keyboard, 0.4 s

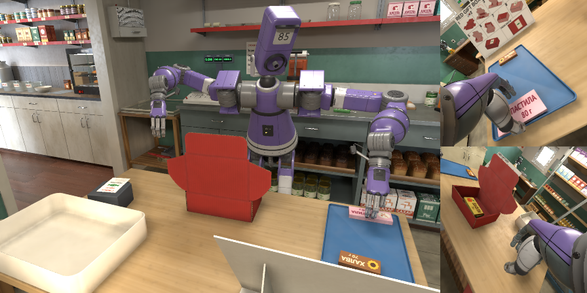R -255 358 1164, -2 100 -1, 7 -1 -100, 37, tips 15 21 125, 21 73 125, 4 73 125, -13 73 121. L 484 536 831, 4 99 10, 35 -10 93, 63, tips 15 -8 124, 23 -86 125, 6 -86 125, -9 -40 66. Base. Camera 580, -1 34 94, 100 3 0

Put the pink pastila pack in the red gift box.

L> f21 s1
